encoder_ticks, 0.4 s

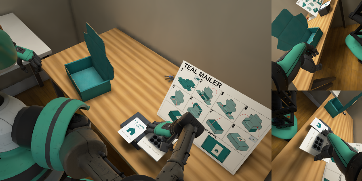R joints 70 137 -84 124 130 -61 -83, 199 -478 113, -9 -13 -99, 56 81 -16, 96, tips -1 18 125, 21 132 105, 5 133 106, -12 133 103, -30 124 84. L joints 73 70 -63 103 113 -72 -55, 466 237 137, 0 -2 -100, -14 99 -2, 37, tips 15 -21 124, 21 -73 125, 4 -73 125, -13 -73 122, -28 -75 109. Torso joints 230. Base. Camera -212 -456 848, 67 14 -73, 21 -98 0
2846,3606,1094,3454,3527,1352,1106,96,-1,18,125,21,132,105,5,133,106,-12,133,103,-30,124,84,2882,2843,1326,3214,3338,1232,1420,37,15,-21,124,21,-73,125,4,-73,125,-13,-73,122,-28,-75,109,230,0,0,2048

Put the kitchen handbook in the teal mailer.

2766,3472,1229,3528,3466,1461,1362,85,0,30,125,21,129,108,4,131,109,-12,130,105,-31,125,83,2881,2843,1326,3214,3339,1233,1419,37,15,-20,124,21,-73,125,4,-73,125,-13,-73,122,-28,-75,109,230,0,0,2048
